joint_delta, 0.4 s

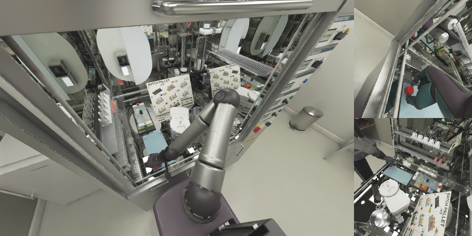R joints 45 58 51 140 14 -18 -105, 348 118 28, 16 -6 -98, 34 94 0, 13, tips 15 27 125, 15 67 125, 6 44 74, -10 40 66, -21 39 60. Torso joints 747. Base. Camera 15 119 784, 63 -29 -72, -42 -91 0

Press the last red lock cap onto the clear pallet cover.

R499503498499499497499487t501511498i501489498m500500500r500500499l500500499 B500500500
